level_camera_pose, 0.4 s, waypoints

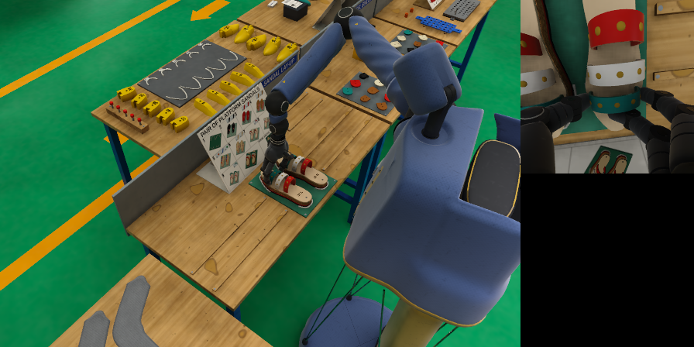R 72 1423 1278, -2 100 -5, -73 -4 -68, 44, tips 0 -34 174, 15 54 178, -15 12 171. Base. Camera 1484, 0 74 67, 100 0 0
R518856569498600495427496432044t500500500i500500500m500500500 B500500500

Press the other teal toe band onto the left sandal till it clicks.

R518855570498600496427496432029t500531489i500455491
